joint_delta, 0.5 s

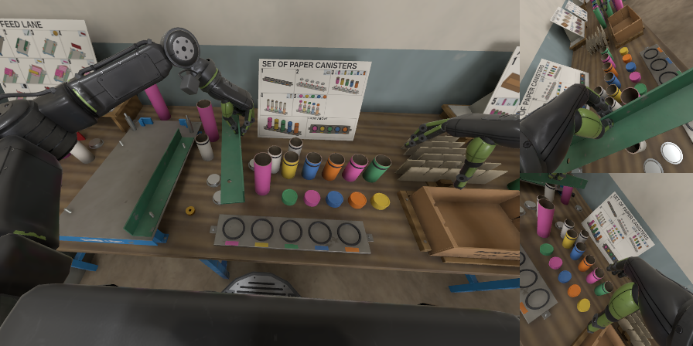R joints -26 81 49 127 93 -76 7, 364 -350 295, 0 0 -100, 91 43 0, 96, tips 15 -12 123, 21 106 124, 4 106 125, -13 107 122, -28 104 102. L joints 84 37 -76 88 105 -71 -27, 494 80 245, -10 2 -100, -21 98 4, 0, tips 14 -40 124, 24 -52 125, 7 -53 124, -9 -38 58, -22 -40 51. Torso joints 473. Base. Head 3 55. Camera 95 2 611, 57 3 -82, 5 -100 0

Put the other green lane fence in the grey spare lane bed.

R500499500500500499500500t500500500i500500500m500500500r500500500l500500500 L494494505479529442410500t506464479i495520490m498517490r500500500l500500500 B500500500
